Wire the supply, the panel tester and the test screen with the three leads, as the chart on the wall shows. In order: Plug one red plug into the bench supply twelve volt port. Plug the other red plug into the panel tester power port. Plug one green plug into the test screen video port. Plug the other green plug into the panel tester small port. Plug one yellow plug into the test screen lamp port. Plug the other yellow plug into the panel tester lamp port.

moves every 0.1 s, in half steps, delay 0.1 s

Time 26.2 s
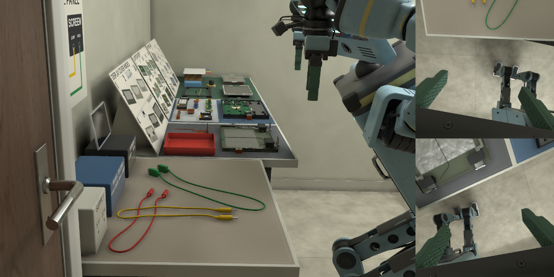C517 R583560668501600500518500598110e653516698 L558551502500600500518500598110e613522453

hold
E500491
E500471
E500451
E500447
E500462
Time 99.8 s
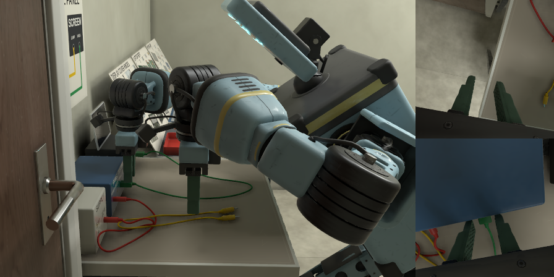C517 R453611518499600499503501600032e493563583 L494590435500600501499499600031e543558379

R564484483500574500500
R566500481498582500500
R566504479498584500500e504486504
R566502481500584498500e504480498
R568502479500584498500
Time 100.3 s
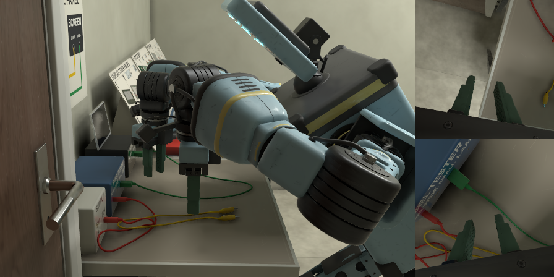C517 R470607513498600500565501576032e494558585 L494590435500600501499499600031e543558379

R568504479498584500500
R566504481498584500500
R566502479498584500497
R568502479498584500500e506476486
R568502479498584500500e508470482
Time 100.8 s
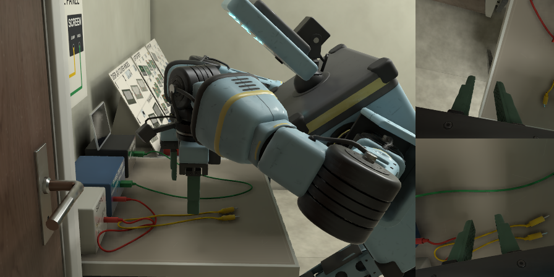C517 R488607508499600500600501508032e495554583 L494590435500600501499499600031e543558379

R568502481500584498500e508472482
R568502479498584498500e510470476
R566504479498584500500
R564512481500580500500
R560530481500576500500
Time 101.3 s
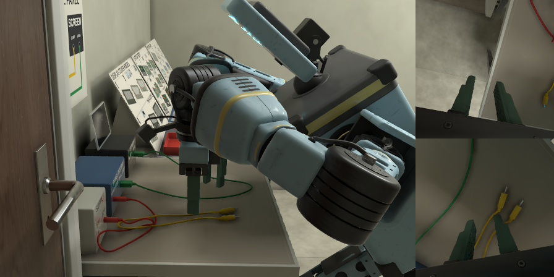C517 R506608502500600500576500435029e498546577 L494590435500600501499499600031e543558379

R544542487498556500500
R522548494498528500500
R506538498
R500518500500502500500
hold
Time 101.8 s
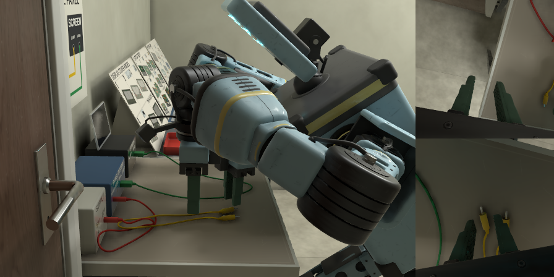C517 R516618499500600500544500410029e498546571 L494590435500600501499499600031e543558379

hold
hold
R496502498
R492506498
R490508498
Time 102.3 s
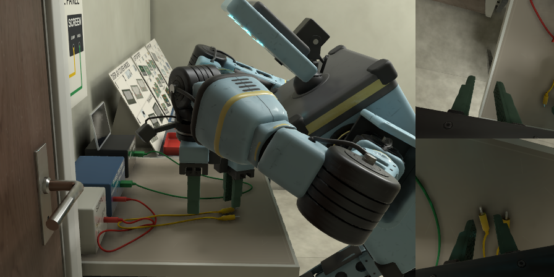C517 R516619499500600500543500410029e498546571 L494590435500600501499499600031e543558379

R490506498
R490506498
R490506498500498500500
R494506498
R498508500
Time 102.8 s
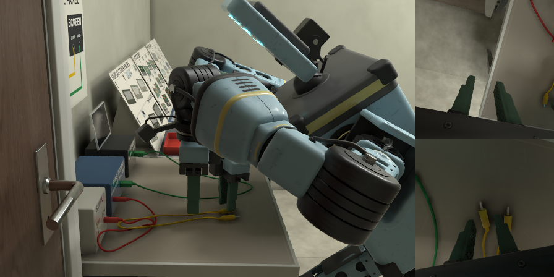C517 R513620498500600500544500410029e497548571 L494590435500600501499499600031e543558379

R500512500
R500512500
R500512500
R500512500
R500508500
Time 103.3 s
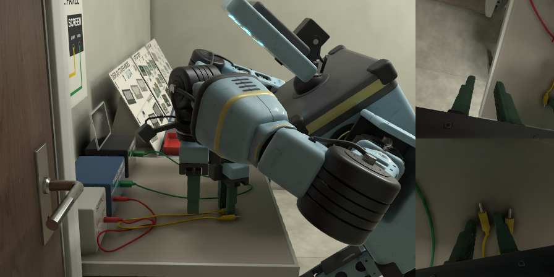C517 R513623498500600500544500410029e497549571 L494590435500600501499499600031e543558379

hold
R500500500500500500471
hold
hold
hold
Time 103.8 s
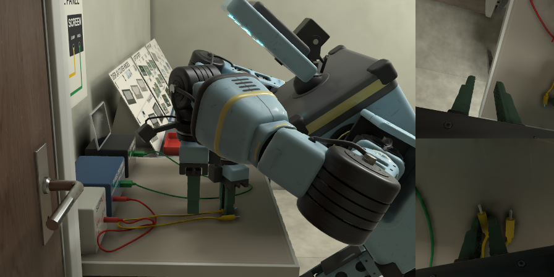C517 R513624498500600500544500410011e497550571 L494590435500600501499499600031e543558379

hold
hold
R498478502
R494456508500498500500
R480442522500480500500e507472534
R465440537500458500500
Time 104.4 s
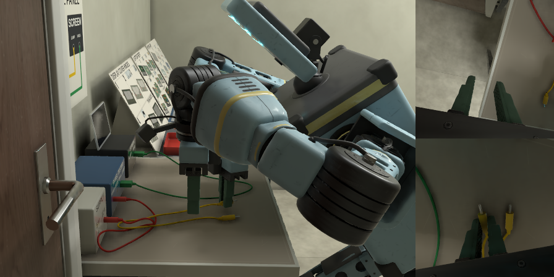C517 R512618500500600500546500411010e497548572 L494590435500600501499499600031e543558379

R455458551500436500500
R449484559502422500500
R445498561502418500500
R447500561500416500500
R447502561500416500500e503526566
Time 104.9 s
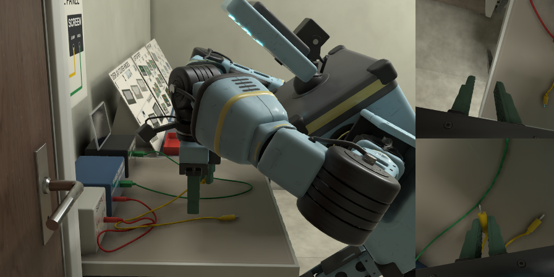C517 R499611514500600499591500458010e497549589 L494590435500600501499499600031e543558379

R447502561500416500500e507520560
R447500561500414500500
R447500561500414500500
R447500561500416500500
R449500561500416500500
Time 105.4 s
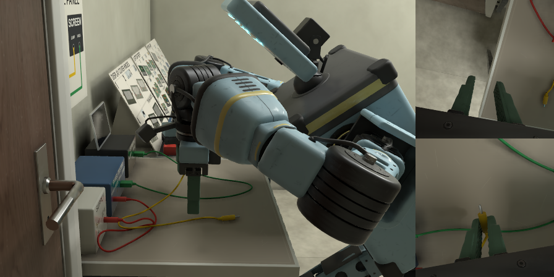C517 R485611531501600498594500535011e499557606 L494590435500600501499499600031e543558379

R449500561500416500500
R447500561500416498500e511514532
R447500561500414498500e512510528
R447500559500416500500
R443508557502420500500
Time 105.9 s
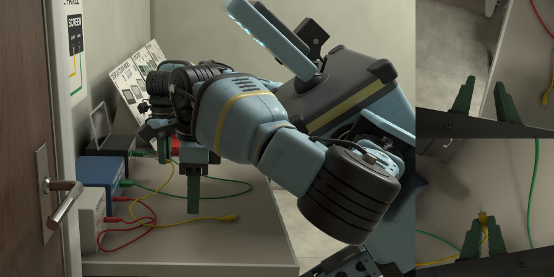C517 R470611548503600498541500591011e502562616 L494590435500600501499499600031e543558379

R439516551502430500500
R445526531500454500500
R458526511500480500500
R478518502502494500500
hold
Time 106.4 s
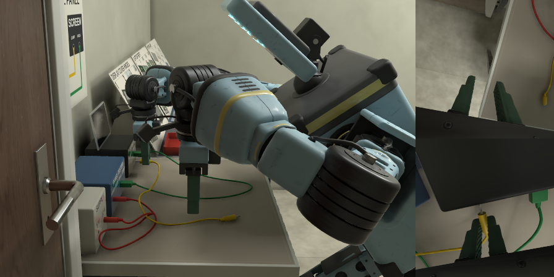C517 R457616557504600500499500600011e502567617 L494590435500600501499499600031e543558379

R500500500
hold
hold
R498500504
R496500508
R494500510
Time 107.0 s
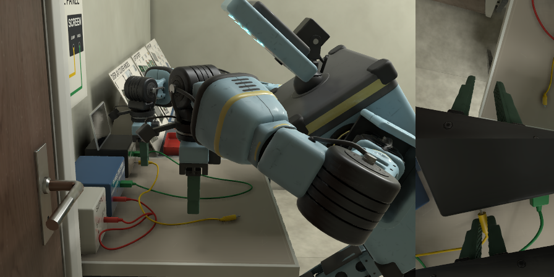C517 R456616557504600500498500600011e502567617 L494590435500600501499499600031e543558379

R494500510
R494500508
R492500504
R488500500
R488500500
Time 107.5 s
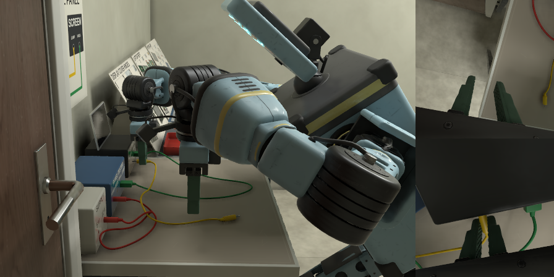C517 R455616559504600500499500600011e502567617 L494590435500600501499499600031e543558379

R488500500
R488500500
R486498500
R486498500
R488498500
